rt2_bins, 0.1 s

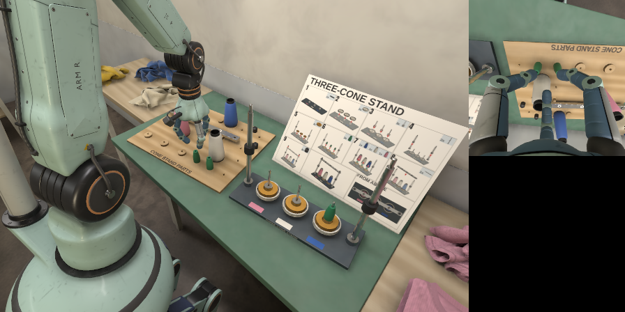R 301 35 910, -1 -1 -100, 51 86 -1, 38, tips 0 -27 147, 23 14 147, -24 14 147. Base. Camera -157 -409 1397, 62 42 -66, 55 -84 -1

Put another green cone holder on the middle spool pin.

0 131 134 118 129 128 128 186 128 128 128 128 128 128 128 128 128 128 128 128
